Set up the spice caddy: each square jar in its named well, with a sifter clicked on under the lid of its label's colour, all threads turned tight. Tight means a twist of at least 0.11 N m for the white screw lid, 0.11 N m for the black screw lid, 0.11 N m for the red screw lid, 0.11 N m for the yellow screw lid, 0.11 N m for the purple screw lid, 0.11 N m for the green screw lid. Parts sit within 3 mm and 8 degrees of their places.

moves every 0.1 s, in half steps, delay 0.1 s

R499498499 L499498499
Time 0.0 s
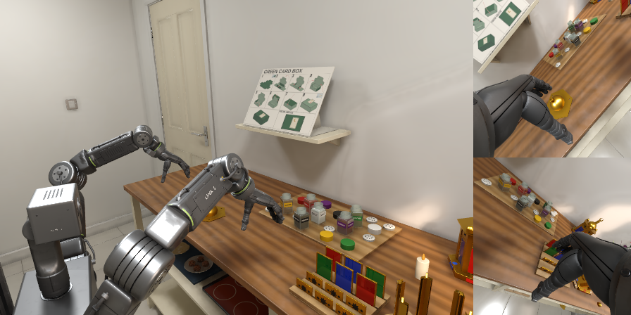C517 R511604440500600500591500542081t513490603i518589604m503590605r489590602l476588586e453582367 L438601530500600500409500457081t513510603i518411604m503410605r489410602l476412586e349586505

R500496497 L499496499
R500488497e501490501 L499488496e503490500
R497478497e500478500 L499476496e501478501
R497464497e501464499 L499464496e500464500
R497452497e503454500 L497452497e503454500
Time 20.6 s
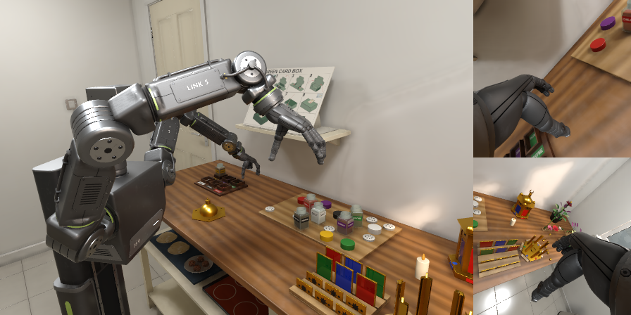C517 R529548406500600500597500476081t513490603i518589604m503590605r489590602l476588586e438527386 L514627598499600501413500451070t512502605i520420605m505419605r492467556l482467550e432542572

L564498376499514499500
L566498377499514499500
L563498377499514499500
L564498376499514499500
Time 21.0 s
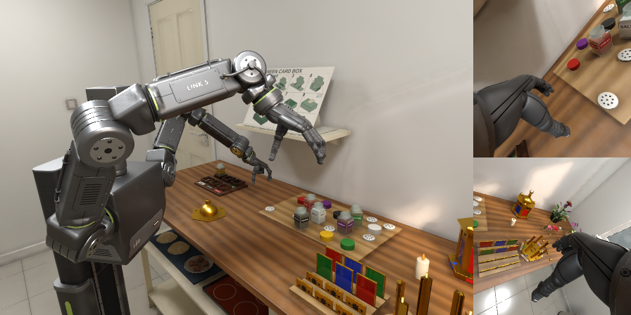C517 R529548406500600500597500476081t513490603i518589604m503590605r489590602l476588586e438527386 L525628578499600501409499458070t512502605i520420605m505420605r492467556l482467550e440541570

L564498376499514499500e568514488
L564498376499514499500e576512478
L563498377499514499500e580508468
L564498379499514499500e582506458
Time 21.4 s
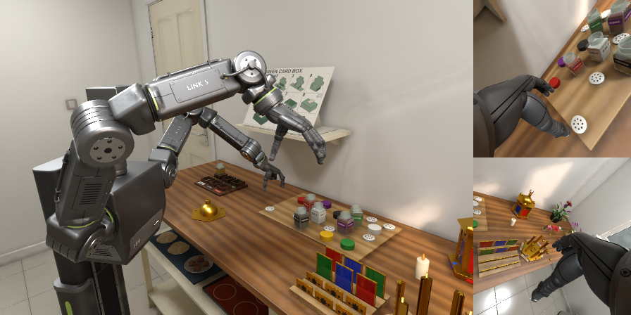C517 R529548406500600500597500476081t513490603i518589604m503590605r489590602l476588586e438527386 L537628557499600501406499466070t512502605i520420605m505419605r492467556l482467550e451543568

L566498377499514499500e582514458
L564498376499514499500e582524461
L563500380499514499500e577534465
L557504388499512499500e575538465
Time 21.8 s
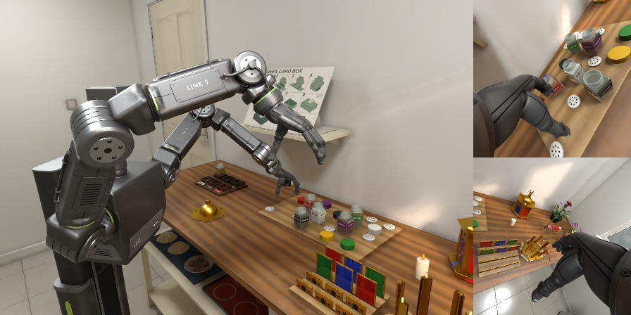C517 R529548406500600500597500476081t513490603i518589604m503590605r489590602l476588586e438527386 L548628537499600501404499473070t512502605i520420605m505419605r492467556l482467550e465545561

L548510408497510497500e565538469
L537514429497508497500e552530470
L524514453499506499500e536524480
L512514472e526522489
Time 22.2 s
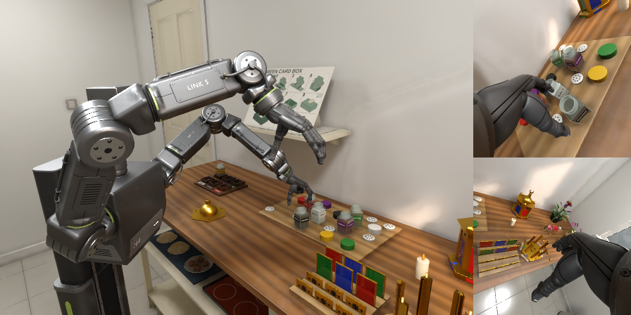C517 R529548406500600500597500476081t513490603i518589604m503590605r489590602l476588586e438526386 L556630522499600500402500479070t512502605i520420605m505419605r492467556l482467550e476550555

L505508487
hold
hold
L499498499
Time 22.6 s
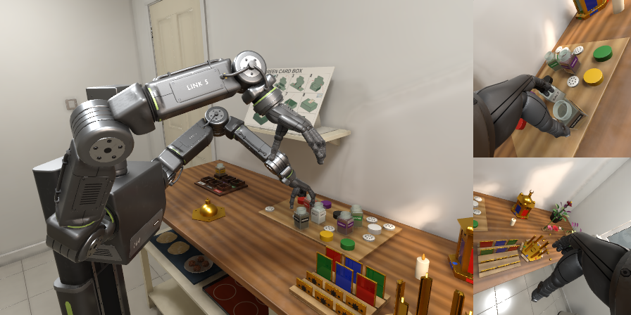C517 R529548406500600500597500476081t513490603i518589604m503590605r489590602l476588586e438526386 L557632520499600500402500480070t512502605i520420605m505419605r492467556l482467550e479553554

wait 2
L497516497t500495500i500506500m500506500
L499530496t500490500i500511500m500511500
L497528497t500489500i500512500m500512500
L499516499t500490500i500512500m500512500
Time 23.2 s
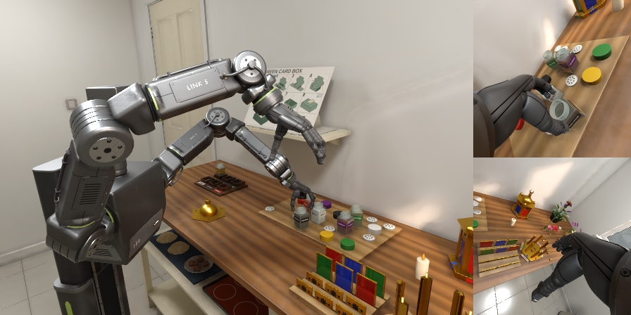C517 R529548406500600500597500476081t513490603i518589604m503590605r489590602l476588586e438526386 L558635520499600500402500480055t513495605i520428605m505427605r492467556l482467550e480554554

Lt500490500i500512500m500512500
Lt500490500i500505500m500507500
L497496500t500491500i500506500m500505500
L499494499t501499499i500503499m500501499
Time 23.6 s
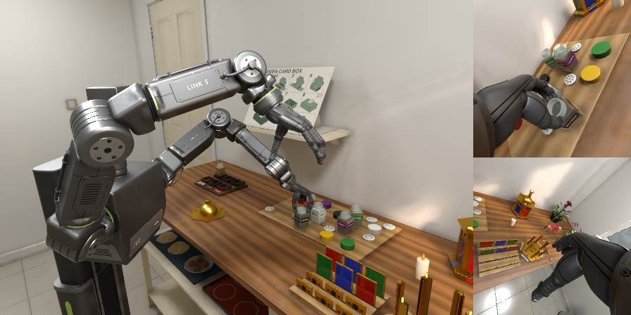C517 R529548406500600500597500476081t513490603i518589604m503590605r489590602l476588586e438526386 L558636520500600500402500480034t512485605i520438606m505439605r492467556l482467550e481555554

Lt501495499i499506499m500504499r500499498l500500498
L499492499t501489497i499506498m500507497r500500497
L493480504t501487497m500506498l501500498
L487466512t501485497i500508499m500508498r500500498l501500498
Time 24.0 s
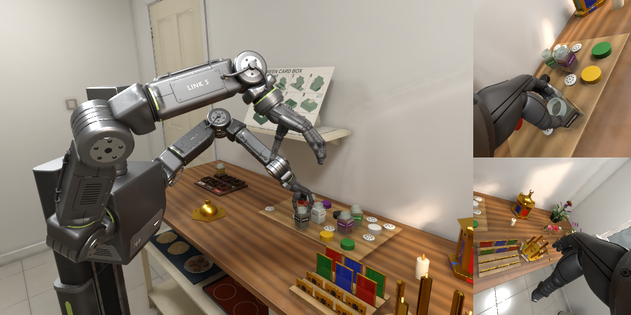C517 R529548406500600500597500476081t513490603i518589604m503590605r489590602l476588586e438526386 L558635520499600500402500480030t513484604i520441605m505441604r492466553l482467548e481555554

L471464533500498500500r500500498
L455466557r500500498l500500498
L437476582500496500500r500500498l500500498
L426484600500494500500r500500498
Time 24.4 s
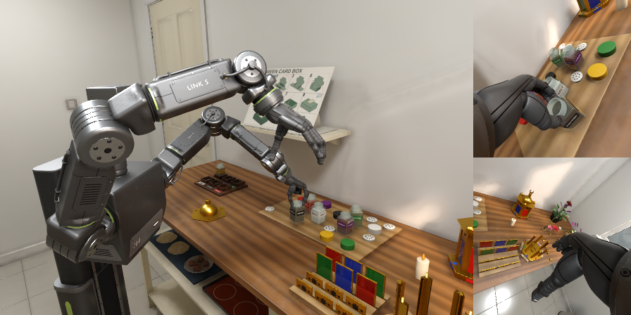C517 R529548405500600500597500476081t513490603i518589604m503590605r489590602l476588586e438526386 L553630526500600500402500479030t513484604i521442606m506442605r492466551l483467546e475553559

L419492610500494500500e398536593
L416494609500494500500r500499498l500499498
L415496608501494501500e389534569
L415496605e393504544
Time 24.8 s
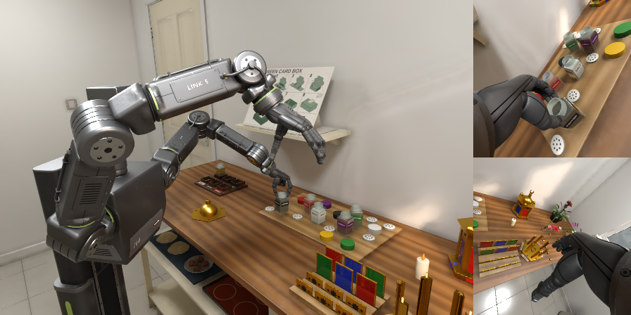C517 R529548406500600500597500476081t513490603i518589604m503590605r489590602l476588586e438526386 L540629544501600500403501475030t513484604i521442606m506442605r492466549l482467544e458558575

L415496608501494501500e396466515
L415494611501494501500r499499499l500499499e401446497
L412494614501492501500e406442487
L413494615501492501500e413446481
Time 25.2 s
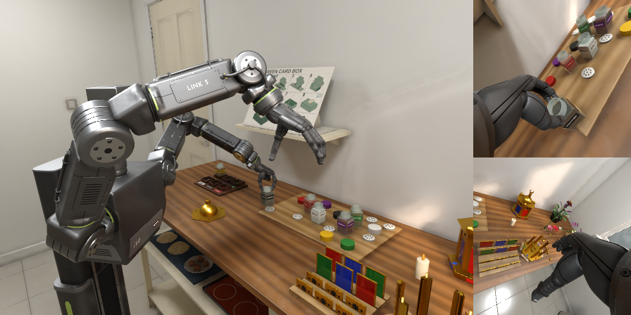C517 R529548406500600500597500476081t513490603i518589604m503590605r489590602l476588586e438527386 L527628561500600500404500473030t513484604i521442606m506442605r492465548l482466543e440556579

L413494615501492501500
L415492616
L415490614501494501500
L415490614500492500500
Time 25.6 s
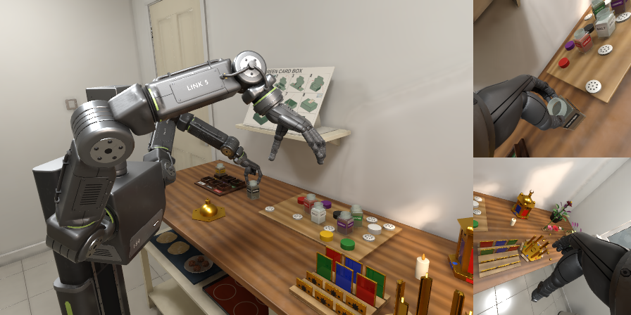C517 R529548406500600500597500476081t513490603i518589604m503590605r489590602l476588586e438527386 L513628580500600500405500470030t513484604i521442606m506442605r491465547l482465543e426548576

L415492614
L416492612500494500500
L416494612501494501500
L415494611501494501500
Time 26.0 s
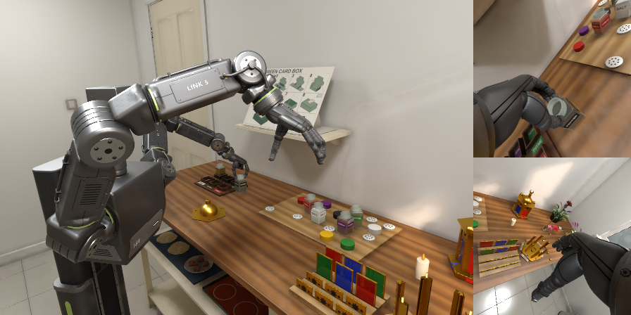C517 R529548406500600500597500476081t513490603i518589604m503590605r489590602l476588586e438527386 L499627599500600499406500466030t513484604i521442606m506442605r491465547l482465543e413550576

L415494611501494501500
L415494611501494501500
L416494609501494501500
L418496611503494500500
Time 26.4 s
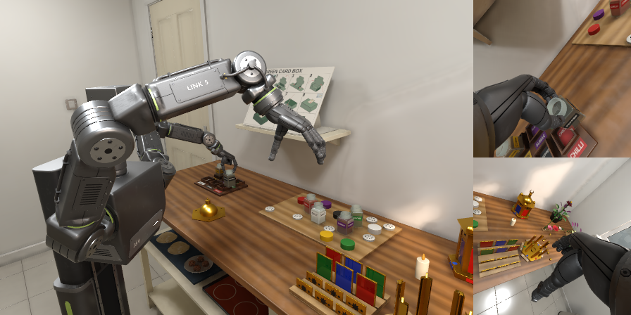C517 R529548406500600500597500476081t513490603i518589604m503590605r489590602l476588586e438527386 L485626618500600499407500463030t513484604i521442606m506442605r491465547l482465543e401560578

L419496607503494500500
L425496601501494501500
L435500583
L450504564501496501500
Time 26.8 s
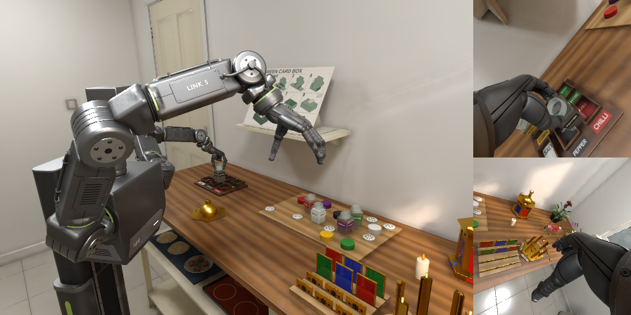C517 R529548406500600500597500476081t513490603i518589604m503590605r489590602l476588586e438527386 L472626636500600499408500460030t513484604i521442606m506442605r491465547l482465543e396569579

L468510539
L482512522
L491508508
Lt502485497i498508498r500499499
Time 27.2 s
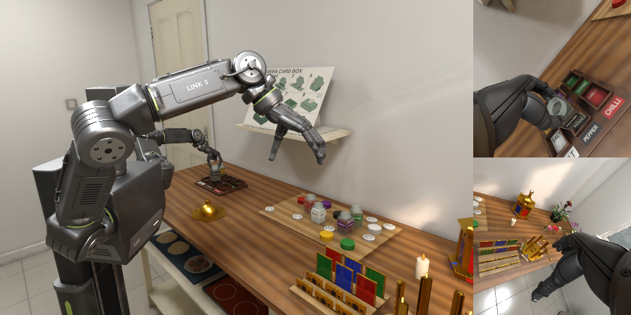C517 R529548406500600500597500476081t513490603i518589604m503590605r489590602l476588586e438527386 L467628643500600500409500459030t513484604i521442606m506442605r491465547l482465543e396574580

L497500500
hold
hold
hold
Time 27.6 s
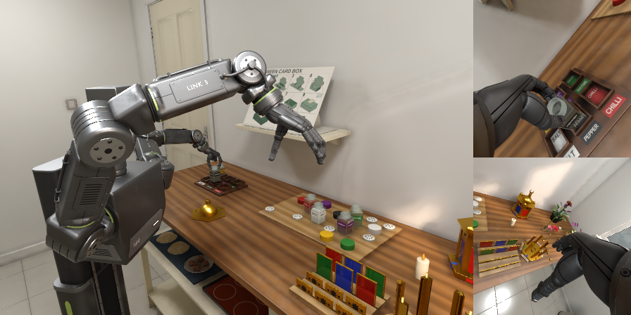C517 R529548406500600500597500476081t513490603i518589604m503590605r489590602l476588586e438527386 L467629643500600500409500458030t513484604i520442606m506442605r491464547l482465543e396574581

L499498499500498500500
L500502500500496500500
L499506501500494500500
L499510501
L499510499
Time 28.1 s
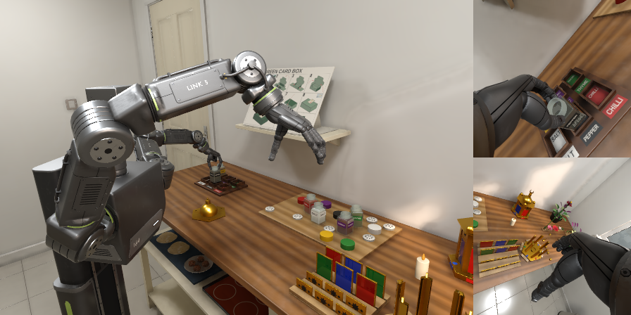C517 R529548406500600500597500476081t513490603i518589604m503590605r489590602l476588586e438527386 L467630643499600500410499456030t513484604i520442606m506442605r491464547l482465543e396574581

L499510499
L497510497
L497510497
L497510497
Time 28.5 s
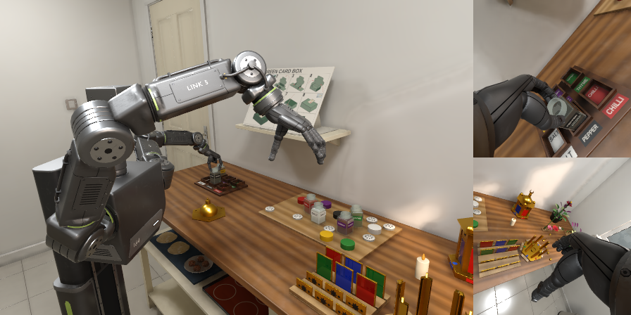C517 R529548406500600500597500476081t513490603i518589604m503590605r489590602l476588586e438527386 L467632643499600500410499456030t513484604i520442606m506442605r491464547l482465543e396575581

L496510498
L496510498t500485497
L496510498
L497508497
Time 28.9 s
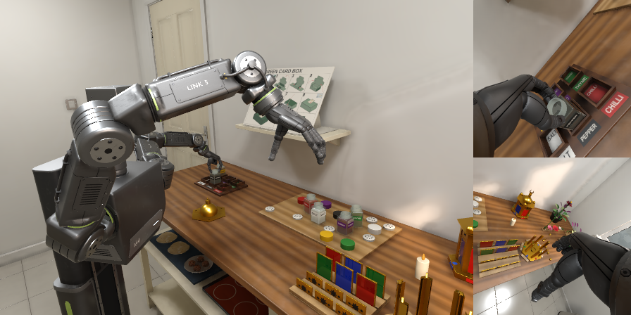C517 R529548406500600500597500476081t513490603i518589604m503590605r489590602l476588586e438527386 L467634643499600500410499456030t513484604i520442606m506442605r491464547l482465543e396576581

hold
L497500497
hold
hold
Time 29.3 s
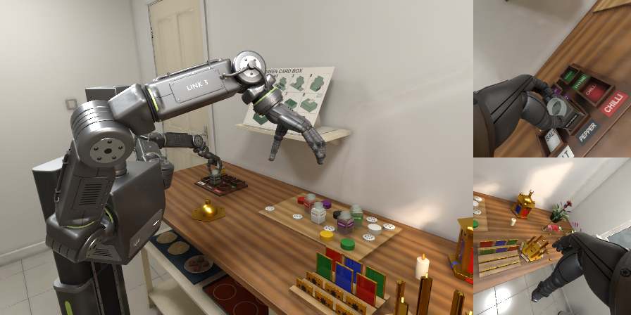C517 R529548406500600500597500476081t513490603i518589604m503590605r489590602l476588586e438527386 L467635643500600500410500456030t512484604i520442605m506442605r491464547l482465543e396576581

Lt501489498i500506499m499505499
L499496499t500496500i500502500m500502500
Lt500501500i500499500m500499500
L499494499t500501500i499499500
L499478496t500501500i500498500m500498500e501486499
L505462490t500502500i500497500m500497500e502476496
L521456472t500505500i500493500m500493500r500501501l500500501e503462492
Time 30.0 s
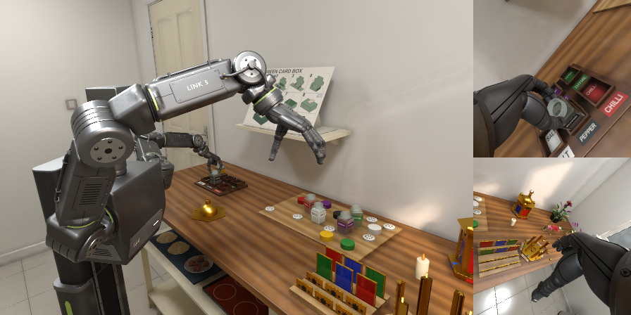C517 R529548406500600500597500476081t513490603i518589604m503590605r489590602l476588586e438527386 L467635643499600500410499456034t512487605i520440606m505440605r491464547l482465543e396576581

L540460452t500510500i500488500m500488500l501502502
L564472428t500514500i500484500m500485500r500502505l500501503
L583482410t500512500i500486500m500486500r500501504l501502504
L593492398t501506500l500501505
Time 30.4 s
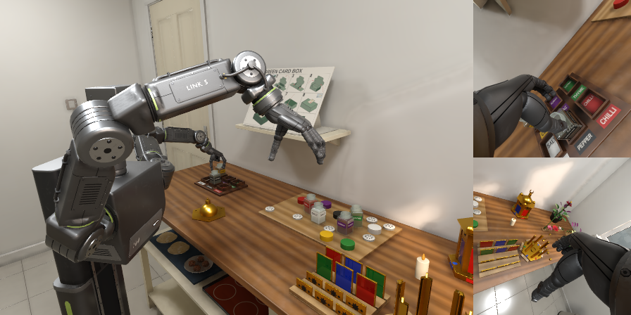C517 R529548406500600500597500476081t513490603i518589604m503590605r489590602l476588586e438527386 L473628637499600500410499456056t512496605i520428606m506428605r492466549l482467544e397569580

L595496394r500500502
L596498392
L596500392r500500502
L596500392l500500501e585440488
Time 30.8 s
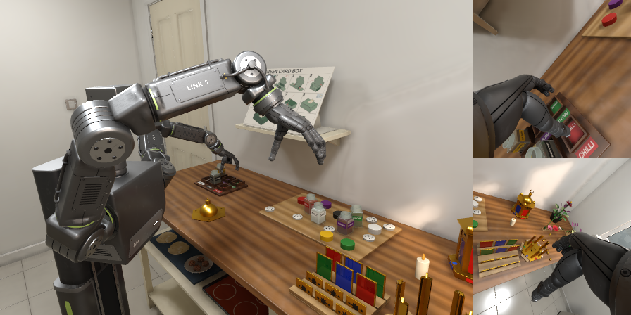C517 R529548406500600500597500476081t513490603i518589604m503590605r489590602l476588586e438527386 L489627620499600500410499456070t513502605i520420606m506420605r492466553l482468549e406558579

L595500391499502499500r500500502e592446484
L595500391e594454483
L595500391e591470486
L596500392r500500501
